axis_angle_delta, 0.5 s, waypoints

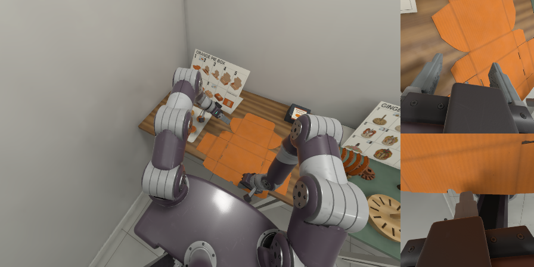R 277 -46 34, -3 34 -94, -1 -94 -34, 0. L 564 196 117, 31 -62 -72, -55 -73 40, 80. Base. Camera 2 36 840, 46 27 -84, 50 -87 0

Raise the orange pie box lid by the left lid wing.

right position: -0.4 0.4 -2.5; rotation: 0.23 0.91 0.34 1.9
left position: 5.5 0.4 0.8; rotation: -0.77 0.61 0.17 17.6
base: 0.0 0.0 0.0
